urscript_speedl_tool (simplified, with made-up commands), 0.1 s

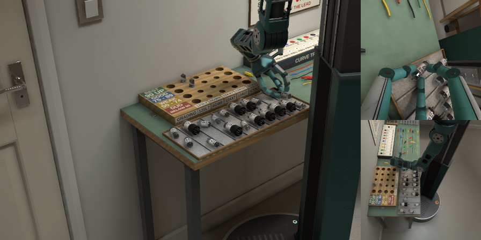R 334 831 1646, 55 72 -42, -24 -35 -91, 27, tips 0 -22 152, 19 11 153, -19 11 152. Base. Camera 859, -2 49 87, 100 4 0

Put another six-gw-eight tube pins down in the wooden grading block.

speedl(in_tool([0.000, 0.000, 0.000, 0.00, 0.00, 0.00]), a=5)
rq_move(225)
set_thumb([0.000, 0.000, 0.000])
set_index([0.000, 0.000, 0.000])
set_middle([0.000, 0.000, 0.000])
set_base([0.000, 0.000, 0.00])
